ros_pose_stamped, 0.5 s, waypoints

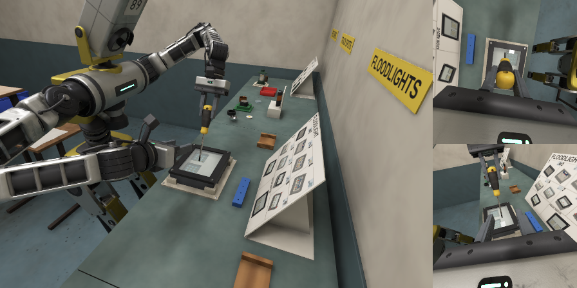R 372 -152 239, 23 93 -28, 97 -21 9, 46. L 386 50 257, -4 -38 -93, -99 12 -1, 32. Base. Camera 613 -647 566, -23 83 -50, 96 28 4
right_pose: {position: {x: 0.3717, y: -0.1522, z: 0.2387}, orientation: {x: -0.604, y: -0.524, z: -0.489, w: 0.348}}
right_gripper: {position: 0.0462}
left_pose: {position: {x: 0.3857, y: 0.0500, z: 0.2572}, orientation: {x: 0.650, y: -0.735, z: 0.131, w: 0.141}}
left_gripper: {position: 0.0325}
base: {forward: 0.0000, left: 0.0000, turn_left: 0.000}

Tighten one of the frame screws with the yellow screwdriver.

right_pose: {position: {x: 0.3722, y: -0.1541, z: 0.2387}, orientation: {x: -0.605, y: -0.525, z: -0.487, w: 0.348}}
left_pose: {position: {x: 0.3869, y: 0.0670, z: 0.2632}, orientation: {x: 0.699, y: -0.714, z: 0.027, w: 0.031}}
left_gripper: {position: 0.0003}
base: {forward: -0.0004, left: 0.0000, turn_left: 0.000}
